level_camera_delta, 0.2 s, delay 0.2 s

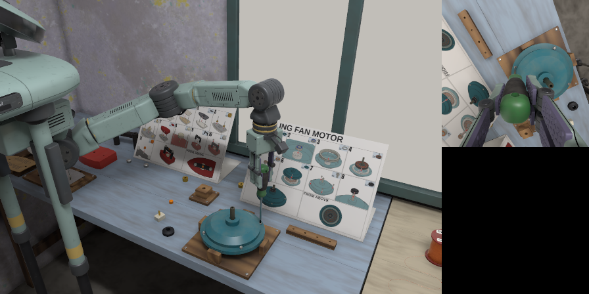R 108 570 888, 0 100 1, -85 0 -52, 31. Base. Camera 1569, -1 47 88, 100 2 0

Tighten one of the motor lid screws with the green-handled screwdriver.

R500502499500597500491 B500500500
